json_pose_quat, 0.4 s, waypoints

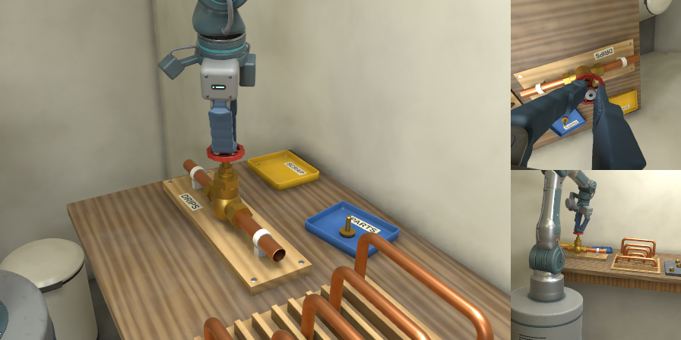R 466 -38 157, 10 20 -97, 51 83 23, 16. Camera 164 -662 458, 44 77 -46, 87 -49 0
{"arm": {"position": [0.466, -0.038, 0.157], "rotation": [0.023, 0.272, 0.956, 0.112], "gripper": 0.016}}

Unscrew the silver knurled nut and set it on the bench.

{"arm": {"position": [0.460, -0.039, 0.157], "rotation": [-0.032, -0.220, 0.969, 0.106], "gripper": 0.000}}
